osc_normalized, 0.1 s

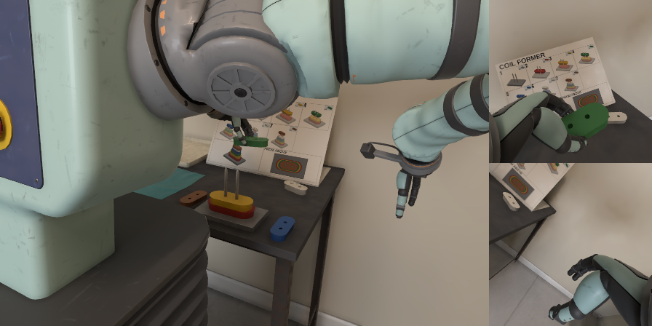R 430 -419 122, 0 0 -100, 98 -17 0, 58, tips 13 4 104, 18 75 106, 3 75 105. L 575 -3 161, 8 -49 -87, -99 -13 -2, 37, tips 13 -15 104, 18 -65 106, 4 -64 105. Base. Camera -226 -372 407, 85 40 -34, 44 -90 3

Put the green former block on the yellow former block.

[0.000, 0.000, 0.000, 0.000, 0.000, 0.000, -0.45, 0.000, 0.000, 0.000, 0.000, 0.000, 0.000, 0.000, 0.000, 0.000, -0.155, -0.023, 0.014, 0.000, -0.006, -0.027, 0.46, 0.000, 0.000, 0.000, 0.000, 0.000, 0.000, 0.000, 0.000, 0.000, 0.000, 0.000, 0.000]
